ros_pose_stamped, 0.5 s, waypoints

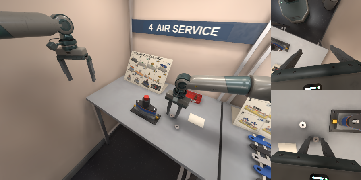R 587 -207 873, 0 0 -100, 63 78 0, 46. L 611 343 1112, 0 0 -100, 0 100 0, 128. Base. Camera 143 6 1403, 80 5 -60, 7 -100 0
right_pose: {position: {x: 0.5874, y: -0.2068, z: 0.8727}, orientation: {x: 0.333, y: 0.943, z: 0.000, w: 0.000}}
right_gripper: {position: 0.0455}
left_pose: {position: {x: 0.6110, y: 0.3433, z: 1.1119}, orientation: {x: 0.000, y: -1.000, z: 0.001, w: 0.001}}
left_gripper: {position: 0.1280}
base: {forward: 0.0000, left: 0.0000, turn_left: 0.000}

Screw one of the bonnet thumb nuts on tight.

right_pose: {position: {x: 0.5877, y: -0.2068, z: 0.8654}, orientation: {x: 0.333, y: 0.943, z: 0.000, w: 0.001}}
right_gripper: {position: 0.0055}
left_pose: {position: {x: 0.6107, y: 0.3432, z: 1.1121}, orientation: {x: 0.000, y: -1.000, z: 0.000, w: 0.000}}
